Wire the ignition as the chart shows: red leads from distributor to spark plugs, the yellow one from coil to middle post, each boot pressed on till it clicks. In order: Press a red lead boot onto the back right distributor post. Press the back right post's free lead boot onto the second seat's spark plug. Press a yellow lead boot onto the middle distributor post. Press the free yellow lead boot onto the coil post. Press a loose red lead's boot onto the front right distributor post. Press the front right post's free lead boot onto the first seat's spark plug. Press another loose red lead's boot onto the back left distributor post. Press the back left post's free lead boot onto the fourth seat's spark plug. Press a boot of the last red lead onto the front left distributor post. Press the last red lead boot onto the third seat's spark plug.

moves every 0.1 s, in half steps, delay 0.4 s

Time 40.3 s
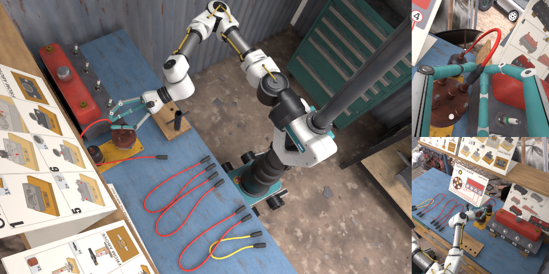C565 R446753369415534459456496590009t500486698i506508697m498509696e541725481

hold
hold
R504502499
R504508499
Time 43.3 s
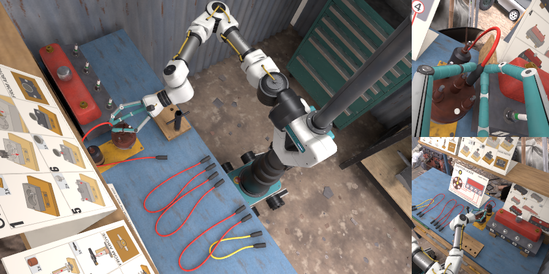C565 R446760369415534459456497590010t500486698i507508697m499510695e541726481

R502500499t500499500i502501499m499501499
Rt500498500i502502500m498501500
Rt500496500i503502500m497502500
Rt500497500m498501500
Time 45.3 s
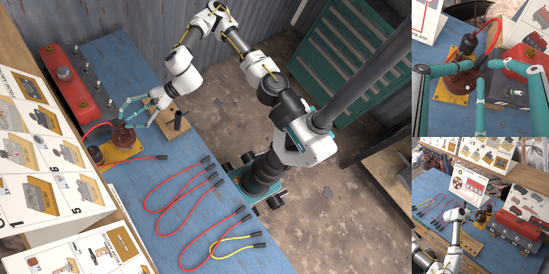C565 R458755372424557468461500592030t500479699i519511699m482511699e539724480

R543490485508510455500
R539500484508508455500
R530514483510508456500
R526526483510506456500
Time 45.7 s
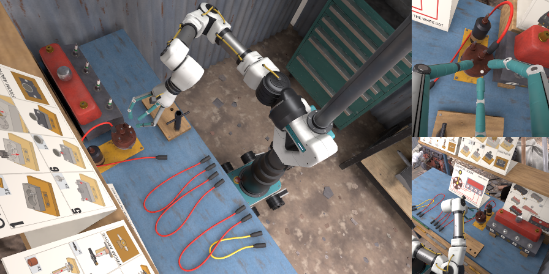C565 R469751372443578476467505594030t500479699i519511699m482511699e530722472

R519538481512506456500
R516546480512506456500
R513550476512504456500
R510552473512504456500
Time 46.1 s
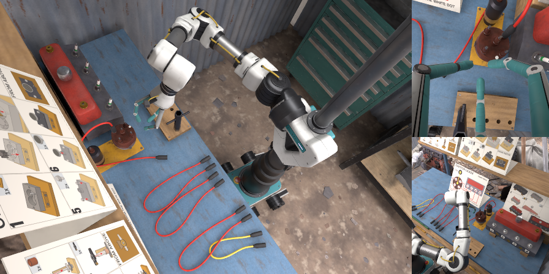C565 R476753370464591482473508596030t500479699i519511699m482511699e521720464

R510552467514502457500
R511554460516500456500e458514430
R513552451517500458500e457508420
R514550444517500458500e460496417
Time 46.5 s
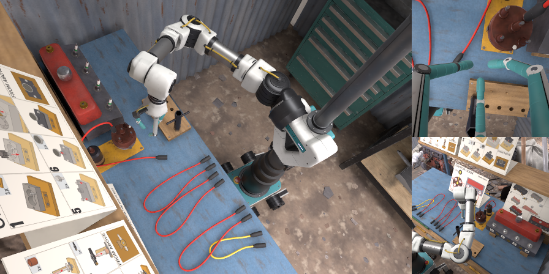C565 R480761367488599489478508597030t500479699i519511699m482511699e514721455

R516544443516500462500e465488417
R514534450513498470500e474484431
R511524464508498480500e483486451
R506512481505500490500
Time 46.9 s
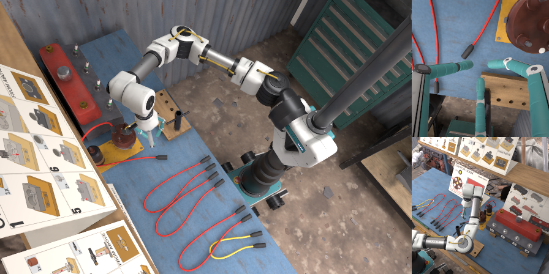C565 R483769362510599497480505598030t500479699i519511699m482511699e507723443

hold
hold
R504496499
hold
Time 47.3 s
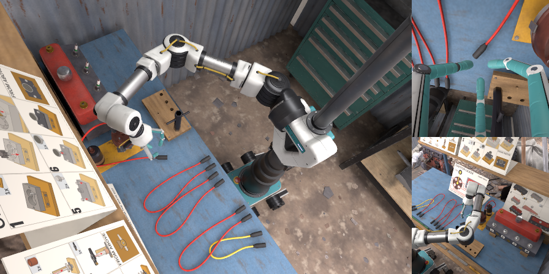C565 R486776354530595506480501598030t500479699i519511699m482511699e502721430

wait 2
R506520504496504499500t500498500i502501500m498501500
R509544507491510499500
R513570512487514498500
R513584512482518498500
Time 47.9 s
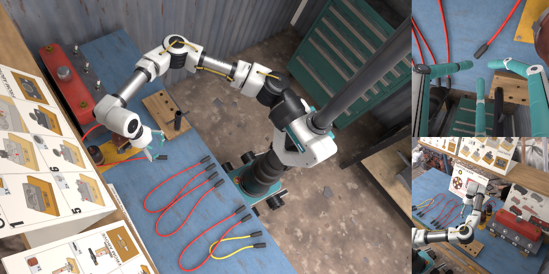C565 R486776353531595506480500598030t500479699i519511699m482511699e501720429

R512592511485516499500
R509592507487514498500
R508574504
R504552501
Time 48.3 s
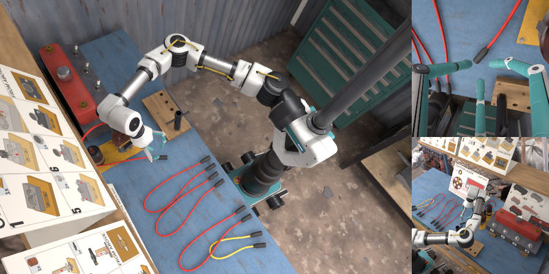C565 R487784354532595500485505599034t500477699i520512699m480512699e503724433

R504526499
hold
hold
Ri504502502
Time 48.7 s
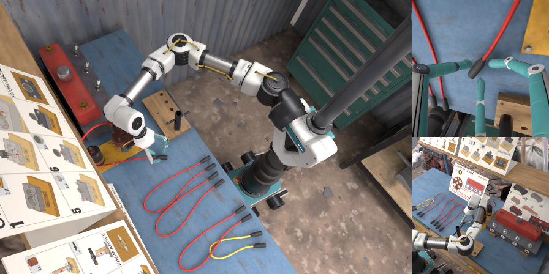C565 R488797355533594492492512599034t500477699i520512699m480512699e506731440

Ri504502503
Ri505502503
Rt500505500i500500502m504498500
Ri499499502
Rt500505500m504498500
Rt500505500i499499502m503497500
Rt500505500i499499502m503497500
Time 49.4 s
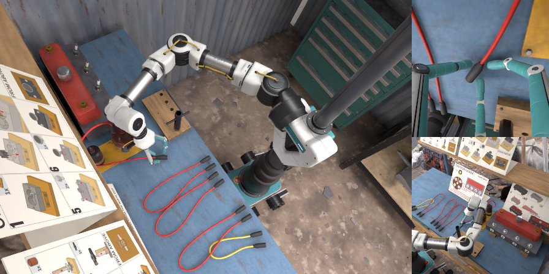C565 R488800355532594490493512599031t500477699i517510698m480512699e506732441

Rt500499500i503501501m504497500
R506504500t500511496i489493496m513492495
Rt500524490i475485488m527484487
Rt500534485i464479481m536478480
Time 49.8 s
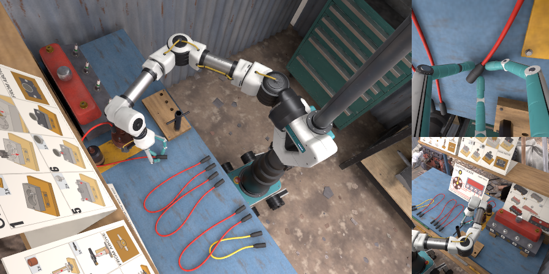C565 R488800355532594491493512599021t500483700i513508698m484509699e506732441

Ri469478482m528478483
R504486501501500502500i473476484m522477486
R503462501499500504500t500531487m521476486
R503426501500502511500t500528488i478477486m518477488
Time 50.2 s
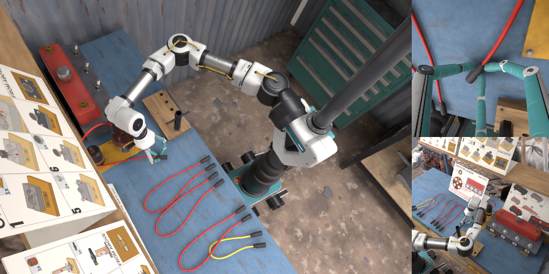C565 R488801355532594490493512599013t500484699i509508697m492508697e506732441

R503392503498504518500t500522492i486481491m509481493e510454522
R503370508499504526500m509481493e514444527
R501360510499504532500t500526490i487481491e517438530
R500358517498506537500i487481492m509481494e519444531
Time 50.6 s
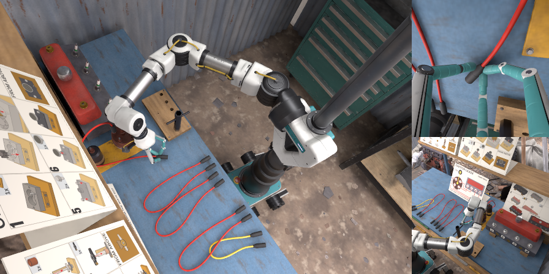C565 R488799355532594491493512599009t500485698i506508696m496508696e506732441

R495360523497506541500
R493364528497506546500t500528489i488480492m508481494
R490368533498508547500
R487372536498508547500m507481494
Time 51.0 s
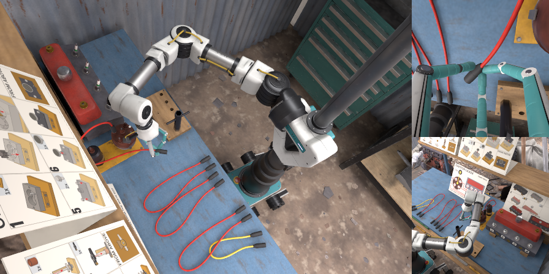C565 R488783356521597489493513599010t500484699i506507696m495507696e508723445

R485376537496508548500i488480491m506481494
R482380540496506548500t500531487i485477489m510478492
R481386543496506548500t500529488i487478490m507479493
R476394547496508548500t500526490i490479492m505481495e539478544
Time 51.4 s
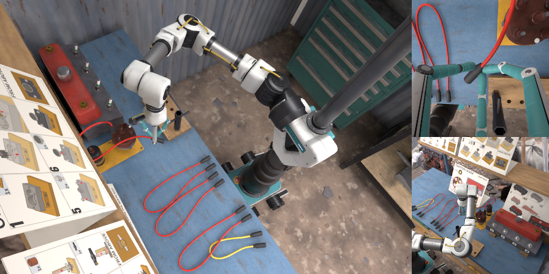C565 R485761360497599487494513599010t500484699i506507697m494507697e512715450

R474404552496508550500t500525490m504481495e543488551
R468420560496508550500t500528489
R461436569496508550500t500530488i491479492m503481495
R451454579496508548500
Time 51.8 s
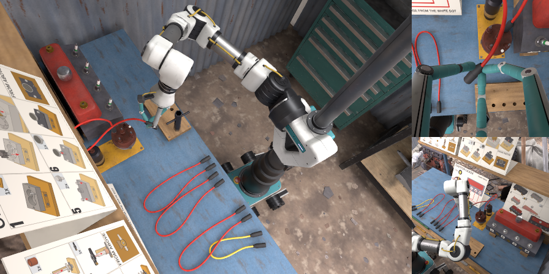C565 R479738367466593485494514599010t500484699i506506696m494507697e517709456

R446470587496508548500t501528489
R441486593496508550500
R438498596496508550500
R436510597496506550500
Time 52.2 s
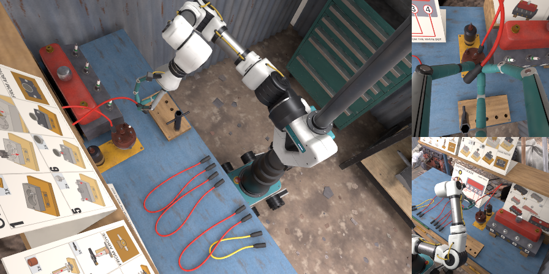C565 R471724376441579484494515599010t500483699i506505696m494506697e524708464

R434520597496506550500
R436536595496506550500t501530488i489478491m505481494
R437552592496506550500t501530488e629558559
R439570587496506548500t501532487i486476489m508478493e618552546
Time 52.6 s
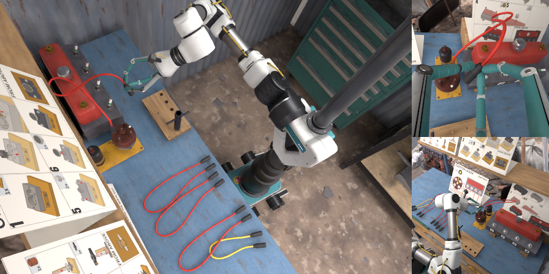C565 R460719391421560486495516599010t500483699i506505696m493505697e537717477

R441588580496506544500t500533487i472482484m529481483e599546533
R452590563496504535500t500535486i470481483m531480482
R465576544498502524500m530480482
R476562528499500515500
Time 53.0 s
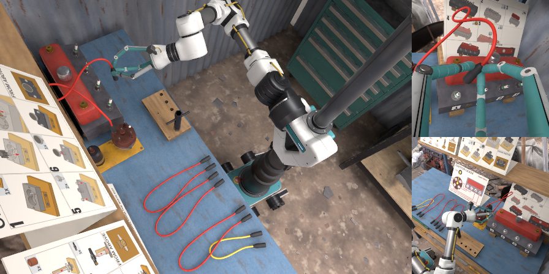C565 R447723408407535488494517598010t500483699i506505696m493506697e556727489

R479552518500500511500t500526490i480484489m521483488
R481548517499502509500t500524491i483486491m518485490e508538499
R483544517498502507500e508572493
R484540514e510604486
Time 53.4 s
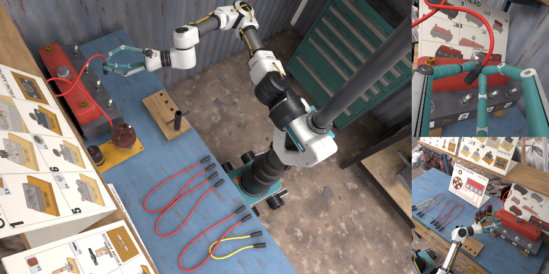C565 R437736420402514490493518598008t500485699i504507696m496508696e569733493

R486536509499500504500e510608480
R492522501t500526490i479483488m521483488e507578483
Rt500529488i475481485m524480485
Rt500525491i480484489m519483489
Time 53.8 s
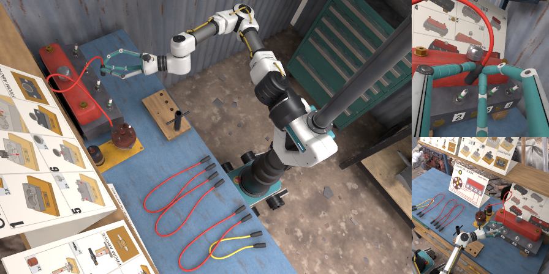C565 R434743423401509491492518598009t500484699i504507696m496508697e570738492

R503498497t500524491i482485490m518485490
hold
hold
hold
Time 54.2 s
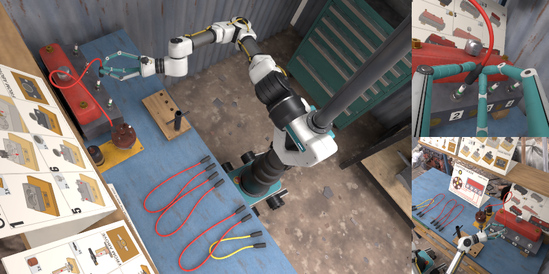C565 R431749424401507491492518598009t500485699i504507696m496508696e571752490

hold
hold
hold
hold
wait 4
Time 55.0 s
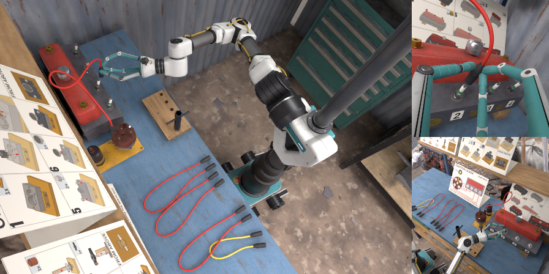C565 R431749424401507491492518598009t500485699i504507696m496508697e571752490

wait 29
Rt500523492i481486490m517484490
hold
hold
hold
hold
hold
hold
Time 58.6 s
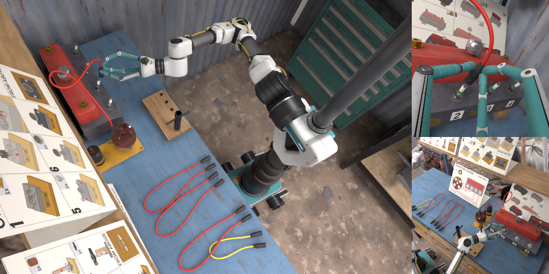C565 R431749424401507491492518598009t500484699i504507696m496508697e571752490

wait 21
R501502502502496506500e513526495
R498506501506490511500e524552490
R498508501507486514500e527556486
R498510501508484516500t500525491i479485488m519484489e528548488
R497510499508484516500t500528489i475483485m523482486e525536491
R498510501510484516500t500523492i481486489m518485490e521528493
R497508499510484516500e517522494
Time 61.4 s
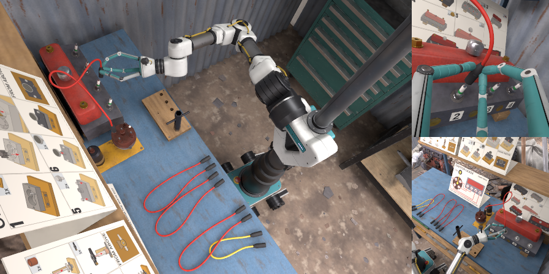C565 R431749424401505489490516598009t500484699i504507696m496508697e573755489

R498510501510484516500
R498508501
R499510498503494508500
R499510496e502518493
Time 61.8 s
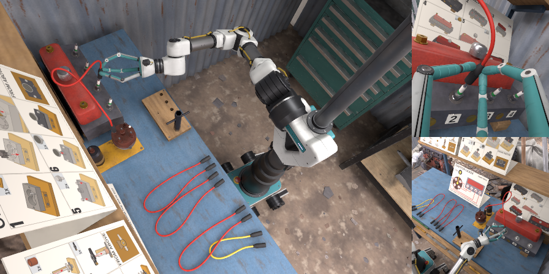C565 R430751424402497480480510597009t500485699i504507696m496508696e576762487

R499510496e499522490
R499510496e499520490
R499510496e499516492
Re498510494
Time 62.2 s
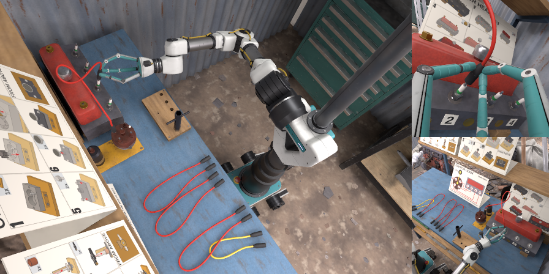C565 R429753423404491473473504596009t500485699i504507696m496508697e578765487

hold
hold
hold
hold
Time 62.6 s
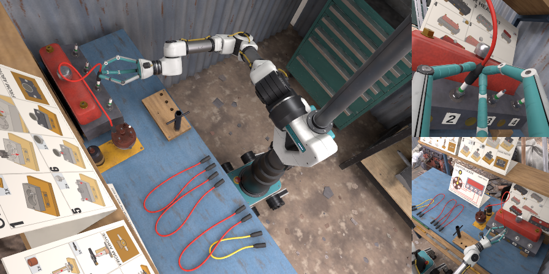C565 R429755423404491473472504596009t500485699i504507696m496508697e578768485

hold
hold
hold
R501502497
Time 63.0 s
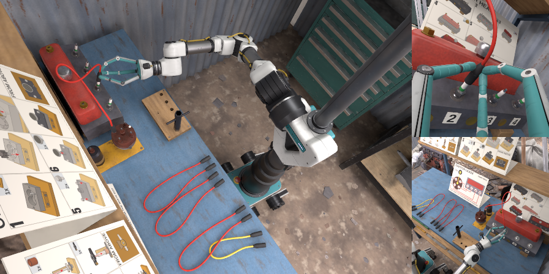C565 R429755423404491473472504596009t500485699i504507696m496508697e578769484

R501508496e498510494
R499514496e497516491
R496516495e496520489
R496518495e496520489
R494520496e496520489
R494522496e496518489
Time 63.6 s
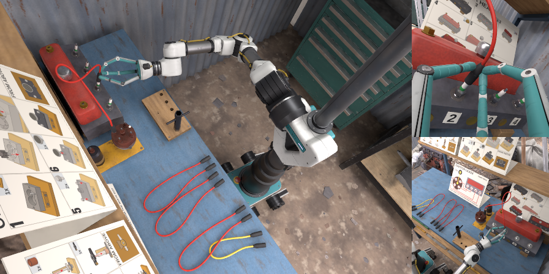C565 R429756423404491473472504596009t500485699i504507696m496508697e578770484

R494522496e496518489
R492526496t501526490i476483486m520482488e496518489
R492530496501500497500t501529489i471481484m523480486e496516489
R491530499t501532487i467479480m525477484
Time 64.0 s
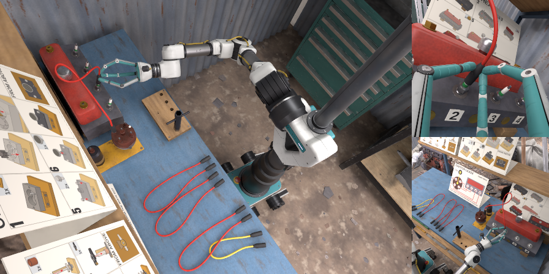C565 R427759422404491473472504596009t500485699i504507696m496508697e577773482

Rt500532486i470478483m526477483
hold
hold
hold
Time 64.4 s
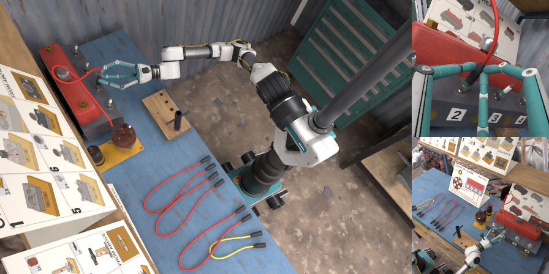C565 R427760421404489473472504596009t500485698i506508696m498509696e577777480

hold
R490526497
hold
R493520498
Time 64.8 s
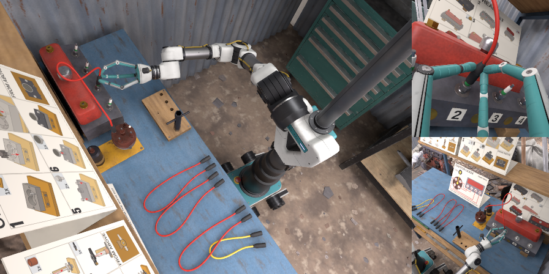C565 R427761421405488472472504596009t500486698i506508696m499509696e577777479

R496510499
R498502501
R501496502
R501492502e501494504
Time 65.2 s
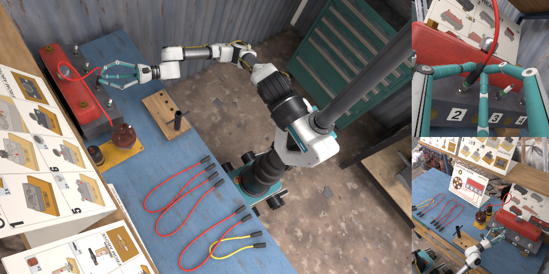C565 R427761421405488472472505596009t500486698i506508696m499509696e577777479

R503490501
R503490501
hold
Ri473479483
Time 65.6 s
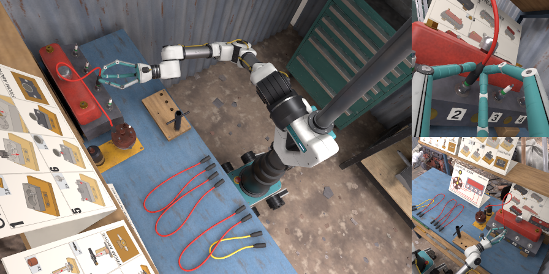C565 R428760421404490472472505596009t500485698i506508696m498509696e577776480

hold
hold
Rt500517494i486489493m514488492
R501492502t500499500i500500501m500500501
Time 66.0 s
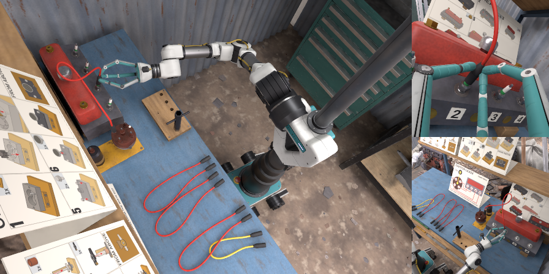C565 R428760422404491473472504596008t500485698i504507696m497508696e578776480

Ri501500500m499501500
R503492503t500499500i501501500m499501500
R516490498501498497500i502501499m499501499
R537490496502496495500t500499500i502501500m499501500
R569484486505492490500t500498499i503502500m498502500
R598478472507486483500t500498500i506502502m492502501
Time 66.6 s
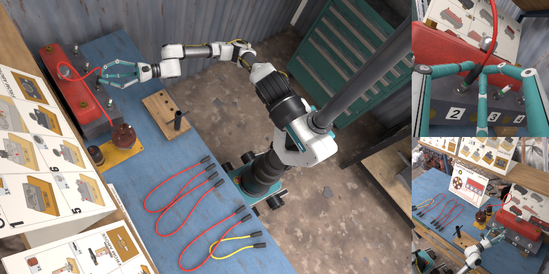C565 R428760422404491473472504596012t500482699i505507696m495508697e578776480

R614468456511480477500i508502503m491501502
R614462439513478472500i507501502m492500502
R608458426515476469500t500499501i505501502m495500502
R602454416514476468500i503500501m497500501
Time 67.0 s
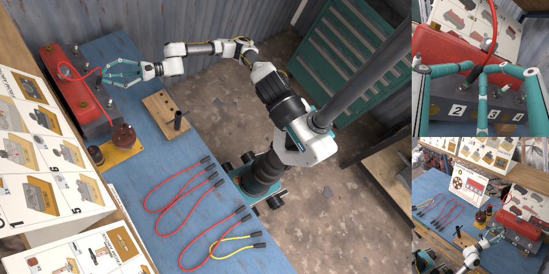C565 R432759422405494471470504595016t500480698i508509696m493510697e582772484

R598454411516474467500
R597456407517476469500i501500500m499500500e496396512
R597460402518476468500e483432506
R597466402518476468500e468462501
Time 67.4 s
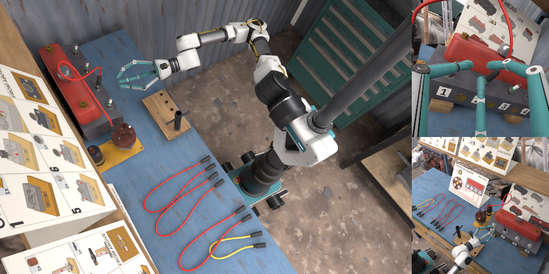C565 R451754414409510461461503592027t500479699i516511699m483511699e591750493

R597474402521478469500
R596484400523480469500
R594492399523482469500
R592502400524486471500
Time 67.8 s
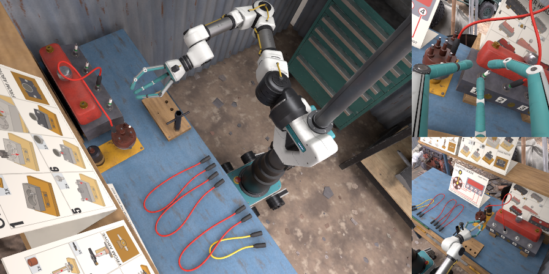C565 R465749401417528452451503587030t500478700i518511699m482511699e590731496

R592508400524488471500
R592514400524490472500
R590518401524492472500
R590520401524494472500
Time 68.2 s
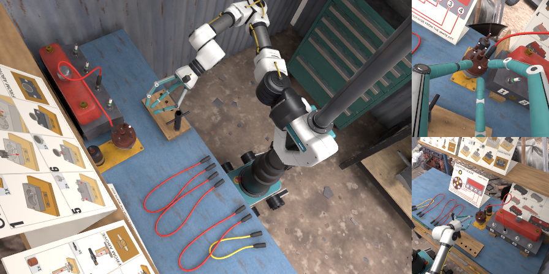C565 R484747382431550447440503580030t500478700i518511700m482511700e578726495

R589520399524496472500e306474363
R591522398524498472500e317466335
R591522398524500472500e337460313
R591522398524502472500e361458299
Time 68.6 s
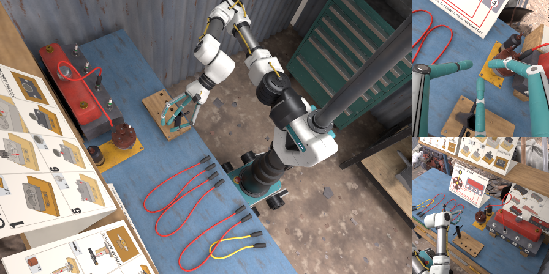C565 R499750366444567451436502577030t500478700i518511700m482511700e551722486

R593522397524504472500e389458291
R591524396524506472500e416464290
R593522395524508472500e439468297
R593524397524510472500
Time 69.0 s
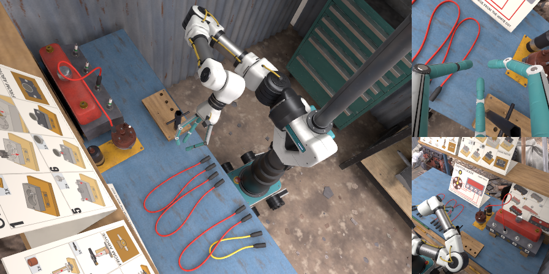C565 R514755350457581460435503576030t500478700i518511700m482511700e518717459

R591526398522512471500
R589524399522514471500
R592522400519516470500
R594520399519518470500
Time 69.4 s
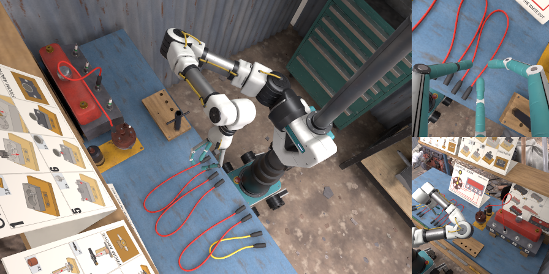C565 R528760336469591472437502578030t500478700i518511700m482511700e501710423

R594520399519518470500
R594518399517520469500
R593518402514522468500
R593518402514522468500
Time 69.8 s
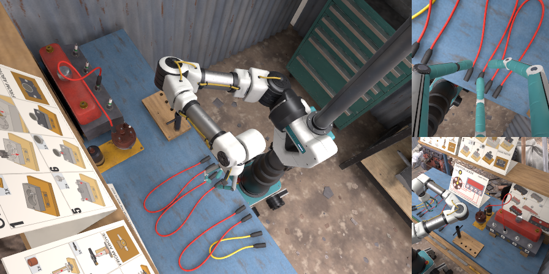C565 R545765318485598488444501583030t500478700i518511700m482511700e499708391

R591520402512522468500
R591526404513522470500
R590536407511522471500
R586546413510520473500
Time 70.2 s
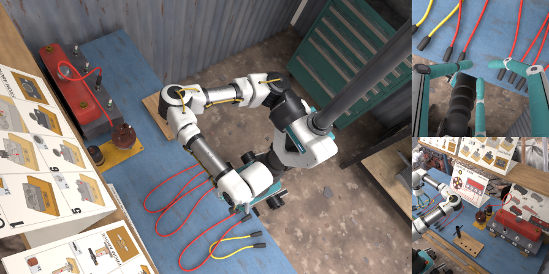C565 R560768304499600499453501588030t500478700i518511700m482511700e503712368

R570548429506516481500
R552542448504510486500
R532526470
hold
